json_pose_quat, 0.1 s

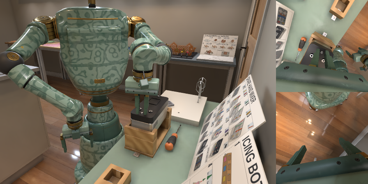R 387 -140 717, 0 0 -100, 0 100 0, 110. L 578 111 974, 0 -1 -100, -47 -88 1, 18. Base. Camera 1118 -67 1283, -88 27 -38, 29 96 0
{"right": {"position": [0.387, -0.140, 0.717], "rotation": [0.001, 0.000, -1.000, -0.001], "gripper": 0.110}, "left": {"position": [0.578, 0.111, 0.974], "rotation": [0.006, 0.970, -0.244, -0.001], "gripper": 0.018}, "base": [0.000, 0.000, 0.000]}

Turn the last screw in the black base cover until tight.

{"left": {"position": [0.578, 0.112, 0.975], "rotation": [0.003, 1.000, -0.015, -0.003]}}
